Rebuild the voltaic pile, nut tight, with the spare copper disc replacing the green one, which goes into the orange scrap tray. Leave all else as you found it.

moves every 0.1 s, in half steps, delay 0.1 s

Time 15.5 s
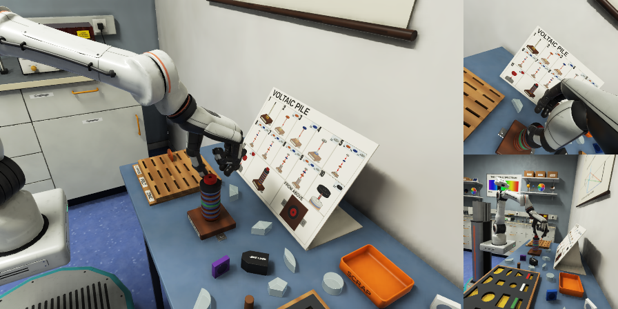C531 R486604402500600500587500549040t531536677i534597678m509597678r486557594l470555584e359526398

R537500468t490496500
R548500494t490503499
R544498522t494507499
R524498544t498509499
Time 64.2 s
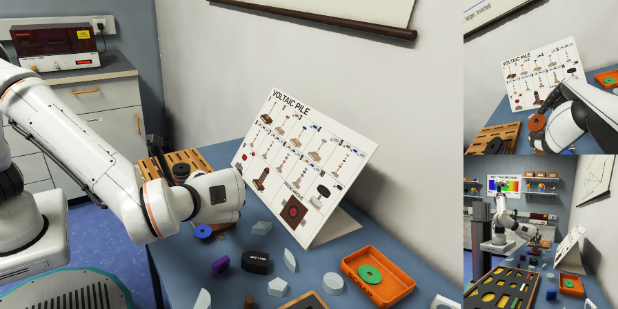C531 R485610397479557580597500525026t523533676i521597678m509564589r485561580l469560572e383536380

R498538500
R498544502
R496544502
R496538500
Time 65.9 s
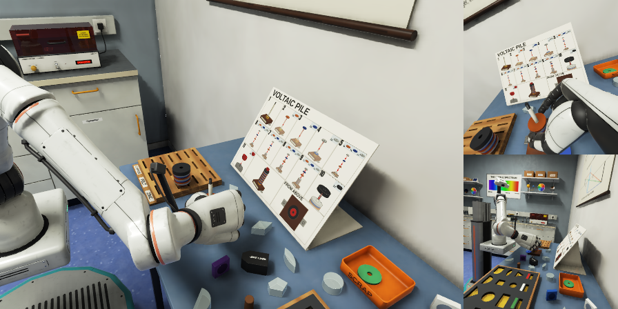C531 R485623397479557579597501525033t522529677i521602679m509564589r485561580l469560572e388539378

R507462467t499497500m500498511r500499507l501497507
R510454459m500500509r500499504
R508458461r500500503l501500502
R505468471m500501503r500500503l500500502
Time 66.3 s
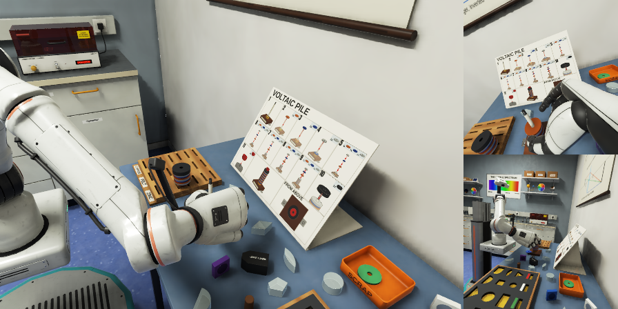C531 R487615389480557579597501525040t521524677i521609679m509561603r486558588l469556580e388539375

R502480484r500500503l500500502
R499490494m500500501r500500503l500500502
Rr500500503l501500502
Rr500499502l501500502
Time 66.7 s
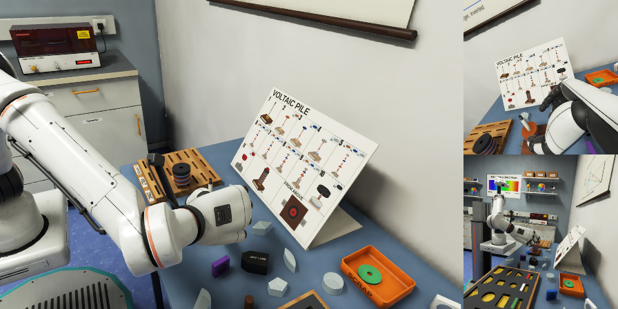C531 R488611386479557579597501525040t521524677i521609679m509562605r486558593l469556583e388540375

Rl501500502
Rl500499502
hold
R498500504
Rl501500500
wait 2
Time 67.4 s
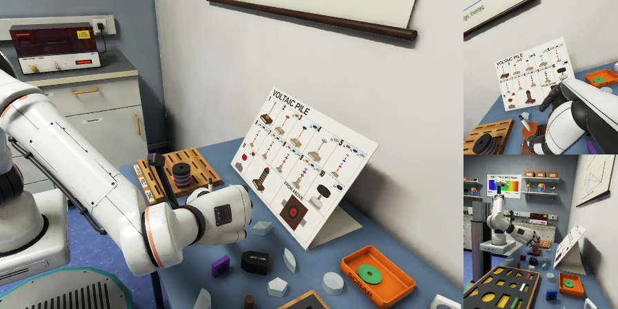C531 R488612386479557579597501525040t521524677i521609679m509562605r486557594l470555585e388540375

hold
Rt500494501i501508501m499500509
Rt500481502i505522502m498509537
Rt500470500i508527500m498546563
Rt500470497i507523498m499577558
Rt500480497i503518497m502567530
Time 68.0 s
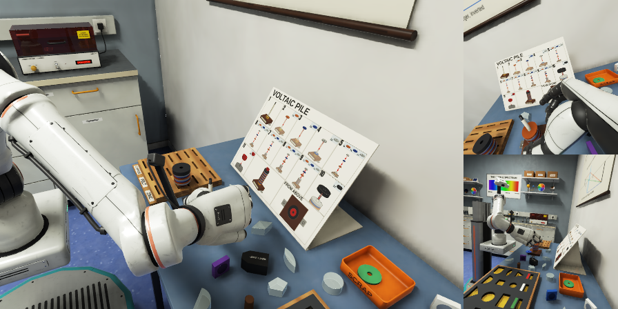C531 R488612386479557579597501525107t521494677i529638679m507607672r486557594l470555585e388540375

Ri505510498m502542506
Ri504504499
hold
hold
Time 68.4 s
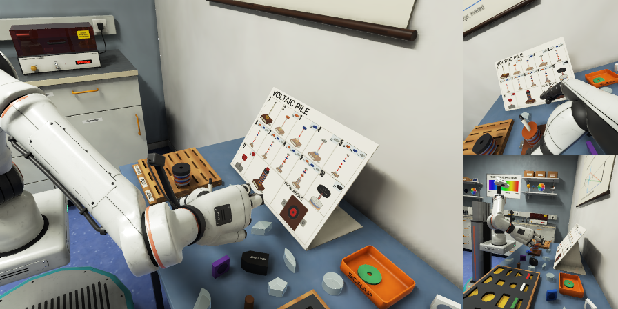C531 R488612386479557579597501525136t521485675i534648677m509648678r486557594l470555585e388540375

R492498501488508499500t500508502i500496501m500497500
R488500501478516498500t500514502i500491501m500491500
R482498504468524497500t500515501i500487501m500489500
R482502506462528498500t500510500i500489500m500489500
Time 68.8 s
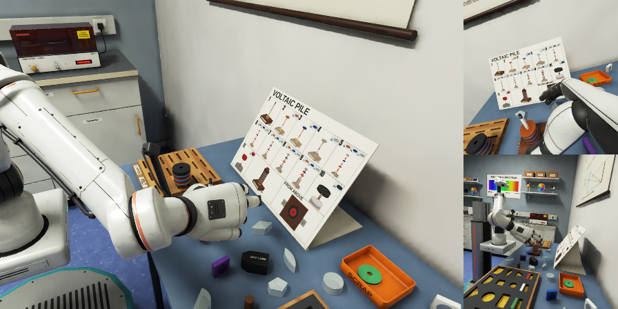C531 R486613386488568572599503514119t521498677i534638679m509640678r486557594l470555585e379534381

R480502506458528498500t500509500i500490500m500489500
R482504506458528500500t500511500i500490500m500489500
R484504505458530502500t500511500i500490500m500488500
R484504505458528504500t500509500i500490500m500488500
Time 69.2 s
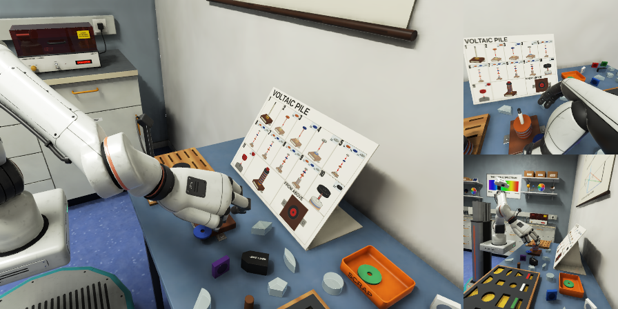C531 R483615386501587550599504491092t521511677i534624679m509625678r486557594l470555585e361526394

R487502507460526504500t500509500i500490500m500488500
R489502507464522505500t500508500i500490500m500488500
R490504505469520507500t500508500i500490500m500495500
R492506505472520507500t500502500i500495500m500494500
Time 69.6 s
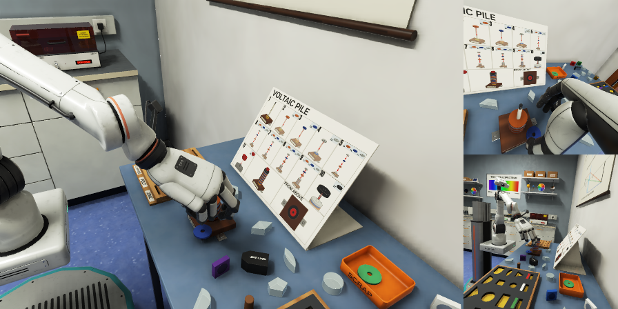C531 R481617385504597526596504472068t521522677i534611679m509611678r486557594l470555585e350525400

R495508507472518507500t500502500i500496500
R495512507473516509500t500499499i500498499m500499499
R494518505475516508500t500504499i500496499m500499499r500501499l500500499
R496532502480514506500t500501500i500499500m500499500r500501500l500501500
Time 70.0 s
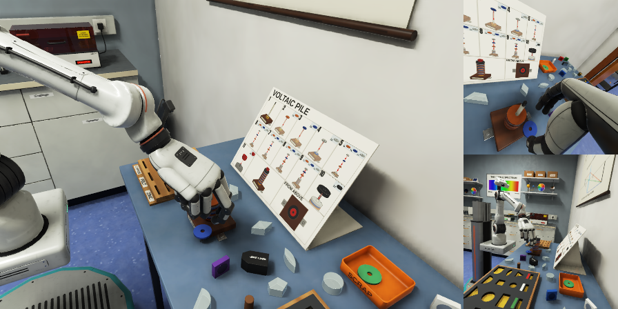C531 R479620385501600507591502458063t521523676i534606678m509608677r486557594l470555585e348525400

R498546502484510503500t500504500i500499500m500497500r500500499l500500499
R498546502t500501500i500501500m500499500r500500501l500500501
R498534500i500501500
R498520500m500501500
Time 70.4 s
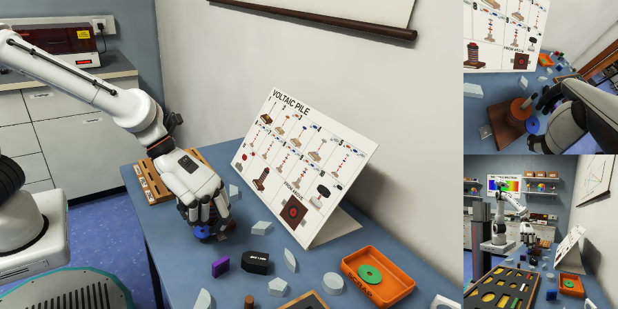C531 R479629385500600500589500454059t521526676i534606678m509606678r486557594l469555585e352525400

Rl501500500
R500498500
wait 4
R500498498
hold
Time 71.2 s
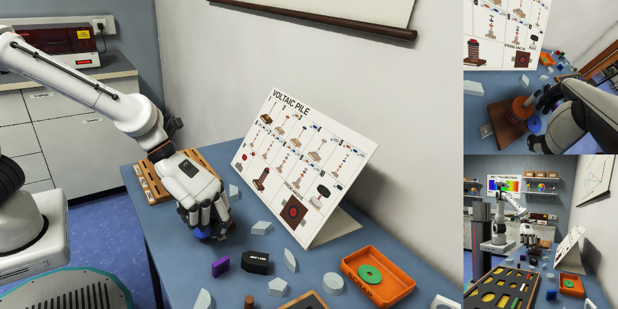C531 R479630385500600500589500454060t521526676i534607678m509607678r486557594l470556585e352525400

hold
R498502500
R500512500t500505500i500495500m500496500
R500520500
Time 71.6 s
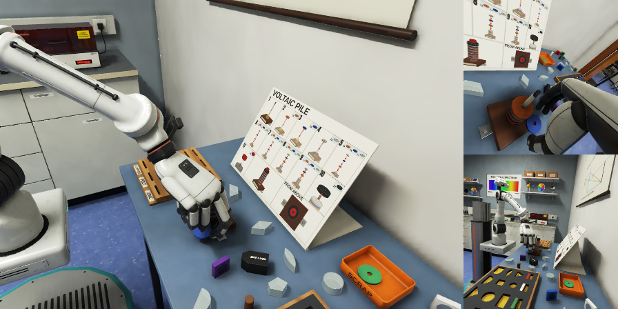C531 R479631385500600500589500454059t521526676i534607678m509607678r486557594l470556585e353525400

R500520500i500495500m500496500
R498514500t500503500i500495500m500496500
Rt500503500i500495500m500496500
Rt500503500i500495500m500496500
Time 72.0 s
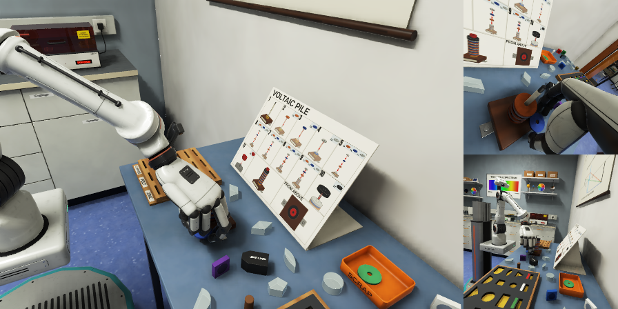C531 R479635385500600500589500454047t522531676i534599678m509601678r486557594l470556585e355525400

Rt500504500i500495500m500496500
Rt500504500i500495500m500496500
R500500500t500504500i500500499m500496500
Rt500499500i500501500m500496500
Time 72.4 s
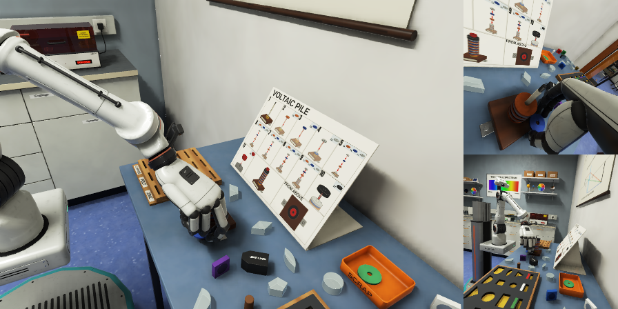C531 R479634385500600500589500454039t522535677i534595678m509596678r486557594l470556585e355525400

Rt500502500i500497500m500499500r500500499
Rt500507499i500495500m500498499r500500497l500500498
Rt500509498i499494499r500500496l501500496
R498496500t500509498m500497499r500500496
R498478500t501509498r500500496l501501496
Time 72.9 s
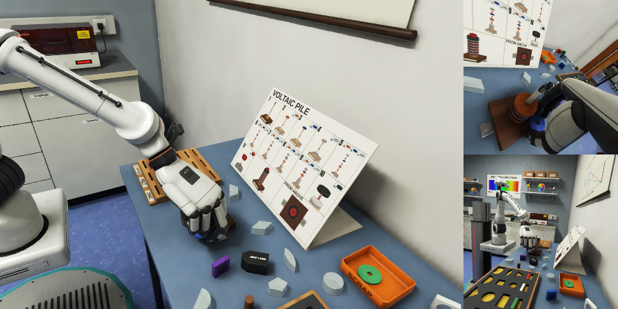C531 R479634385500600500589500454038t521536677i534594678m509596678r486557591l470556583e355525400

R498456500i499494498m500496498r500500496l501501496
R500428500t501509498r500500496
R500410500t501506499i500496499m500497499r500501496l500501497
R500402500t501508498i500496499r499501496l500501497
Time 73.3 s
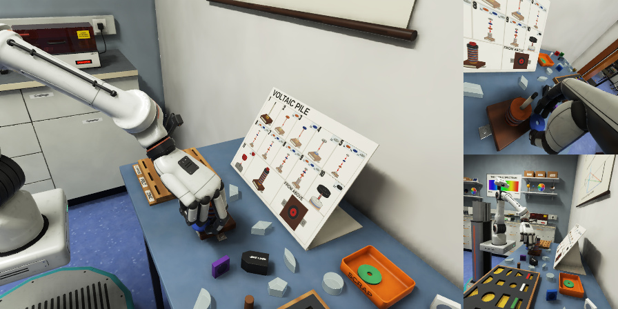C531 R479623385500600500589500454037t521536676i533593678m509595677r486557586l471557578e349525400

R500400500t501510498i499495499m500497499r499501496l500501497
R503416510t501511498m500496499r499501497l500501497
R506430522r500502497
R512460541t501510498i499494499l500501498
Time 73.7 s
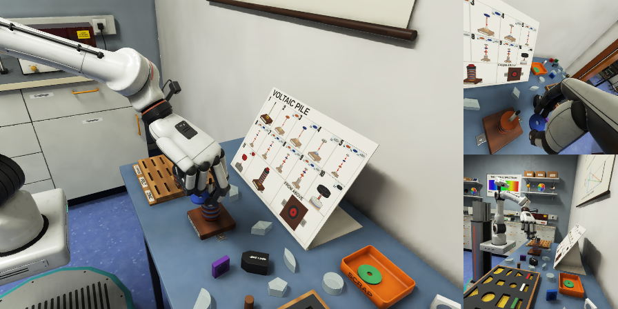C531 R480603386500600500589500454037t521536676i534594678m509595677r486558581l469558574e345525401

R517486555r500502499
R517500555
R512502543
R506502526
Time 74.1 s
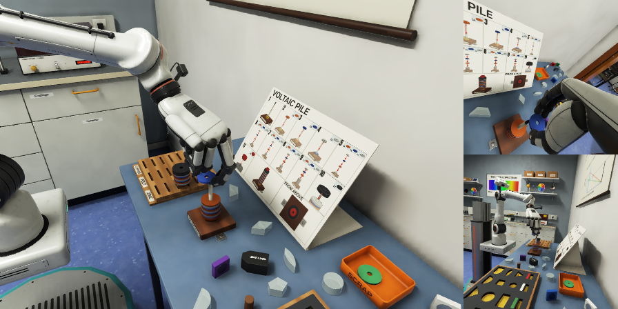C531 R483600397500600499589500454037t522536676i533594678m509595677r486560580l469559572e349525401

hold
Rt501508499i500495499r499501499
Rt501506499m500497499
hold
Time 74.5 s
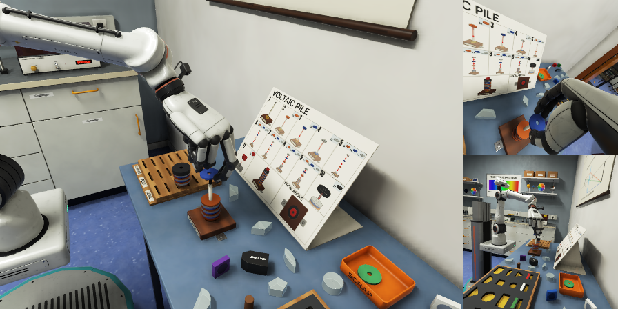C531 R484600399500600500589500454037t521536677i534594678m509595677r486561580l469559572e350525401

R502506498i499496499
R504514498
R502520500
R500520500
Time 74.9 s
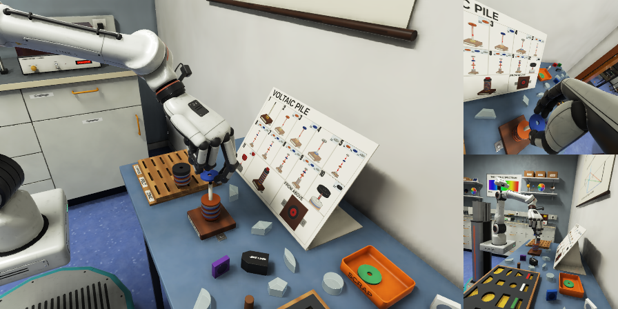C531 R484603399500600500589500454037t522536677i534593678m509595677r485561579l469559572e351525401

R498522500
R498524500
R498526500
R498528500
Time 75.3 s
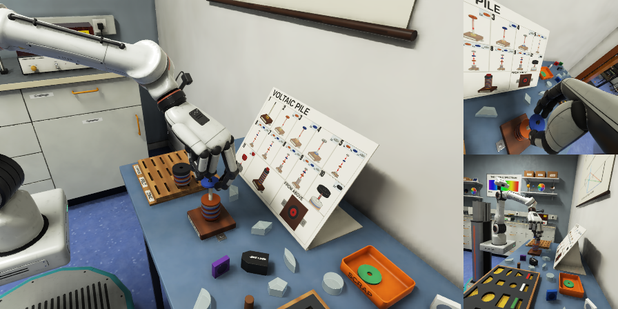C531 R484608399500600500589500454037t522536677i534593678m509595677r485561579l469559572e351525401

R498534498
R500540500
R498540500
R498530500
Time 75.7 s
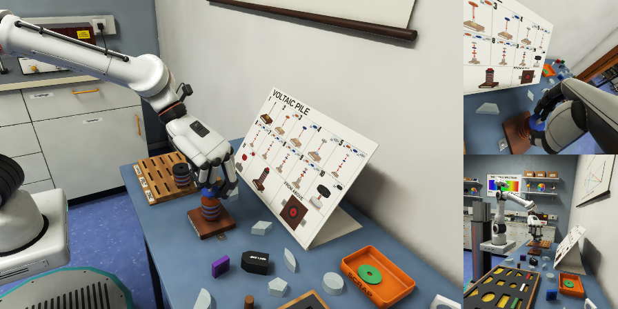C531 R484616399499600500589500454037t522536677i534594678m509595677r485561579l469559572e353525401

R498514498t501508498
Rt501507499m500498500
hold
hold
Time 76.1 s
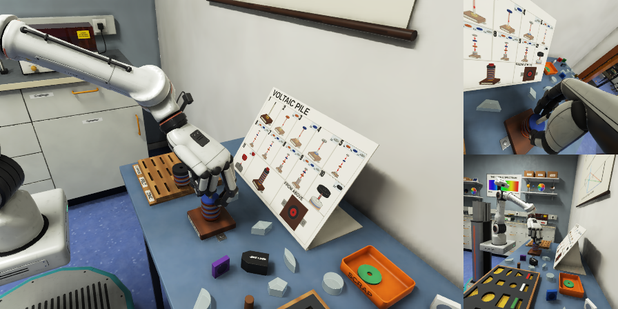C531 R484619399500600500589500454037t522536677i534594678m509595678r485561579l469559572e354525401

hold
hold
R500500500t500504499i500498499m500499499
Rt500500499i500499500m500499500
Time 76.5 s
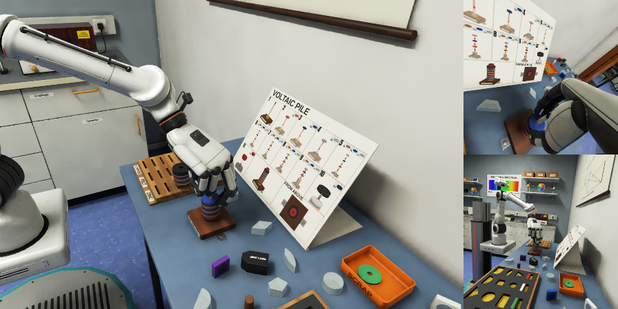C531 R484619399500600500589500454038t522536677i534594678m509595678r485561579l469559572e354525401

Rt500499500i500501500m500501500
R498500500t500499500i500502500m500502500
Rt500498500i500503500m500503500
R498496500t500497500i500503500m500503500
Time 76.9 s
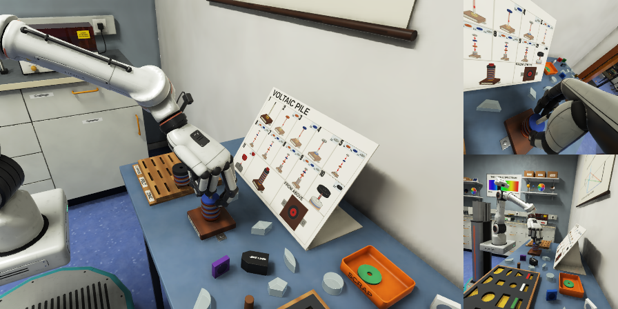C531 R484619399500600500589500454042t522534677i534596678m509598678r485561579l469559572e354525401

R500480500t500492500i500510500m500508500r500498505l501498505
R500458500t500488500i500514500m500512500l500498505
R498438498t500488500i500514500m500513500r501496506l501498508
R498424500r500499507l501499506
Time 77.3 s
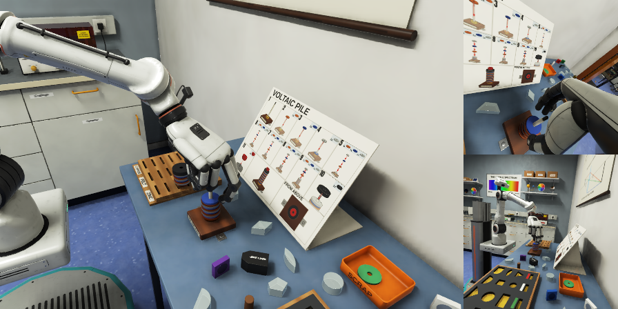C531 R484611399500600500589500454067t521522677i534611678m509610678r486558585l469557578e352525401

R496424502t500497500m500504500r500499506l500500504
R493436509500494502500r500501505l500500502
R482460526500480502500r500500503l501500502
R470486543500466500500r500500503
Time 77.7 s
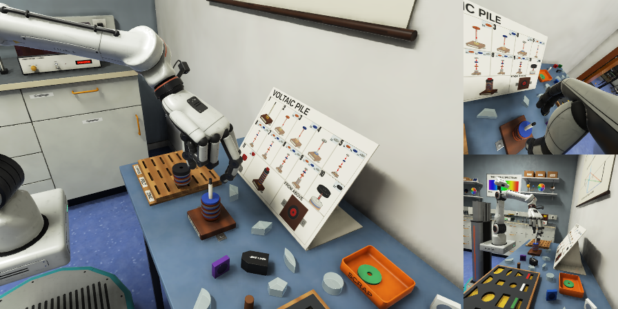C531 R482598402500600500592500460074t521519677i534614678m509614678r486557592l469556583e347525401

R459506556500456500500l501499501
R452514563500452500500l500499501
R450524567502450500500
R452532565502450502500
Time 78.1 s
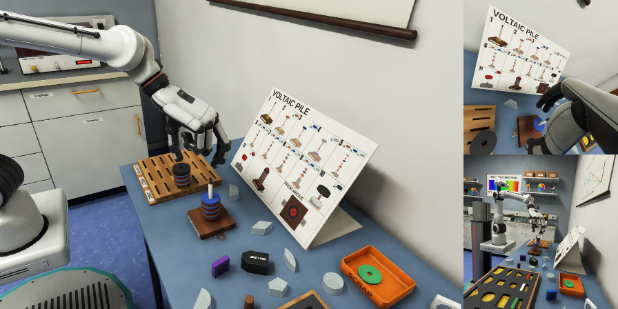C531 R473601415500600498600500495074t521519677i534614678m509614678r486557594l469555584e337525399

R454540565502450502500
R455544560504452500500
R459544554504458502500
R466538543502466502500
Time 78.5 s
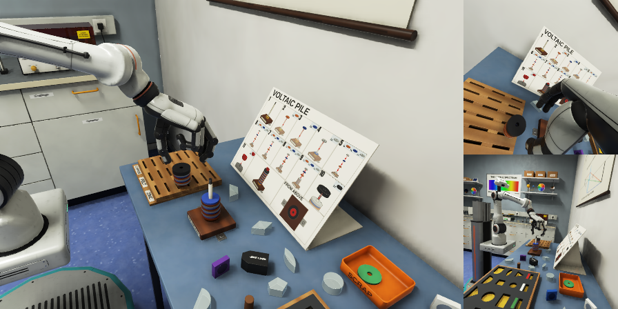C531 R463610429500600498595500531074t521519677i534614678m509614678r486557594l469555584e333526398

R479532528502478502500
R489526515504490502500
R495518507
R498506500502498500500
